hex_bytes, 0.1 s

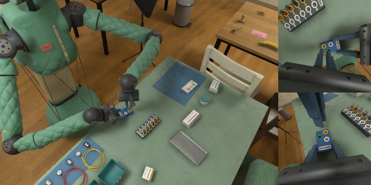R -96 1043 633, 66 62 43, 54 0 -84, 49. L -46 986 657, 0 100 0, -100 0 -5, 11. Camera 1064, 1 79 61, 100 -1 0

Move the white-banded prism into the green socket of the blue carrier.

8787FB7A9800800800A487EA82B784800800800FFF
